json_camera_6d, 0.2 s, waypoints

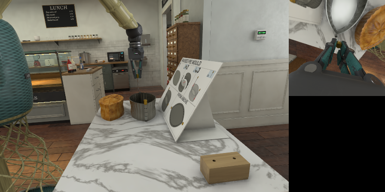R -40 -120 945, 5 95 30, -99 9 -12, 14. Camera 316, -6 -96 -26
{"arm": {"position": [-0.040, -0.120, 0.945], "rotation": [0.142, 0.291, -0.946, -0.988, 0.094, -0.119], "gripper": 0.014}}

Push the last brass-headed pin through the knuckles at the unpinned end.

{"arm": {"position": [-0.036, -0.121, 0.949], "rotation": [0.142, 0.291, -0.946, -0.988, 0.094, -0.119], "gripper": 0.000}}
